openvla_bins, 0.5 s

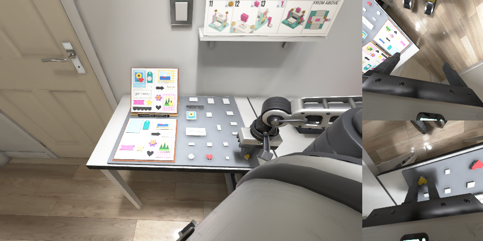R 238 122 502, 0 69 72, -100 -6 6, 23. L -290 -62 141, 0 69 72, -82 41 -40, 110. Base. Head -35 46. Camera 1287, 0 -69 -72

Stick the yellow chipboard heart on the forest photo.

52 116 129 128 126 125 41 128 128 128 128 128 128 255 128 128 128 128 128
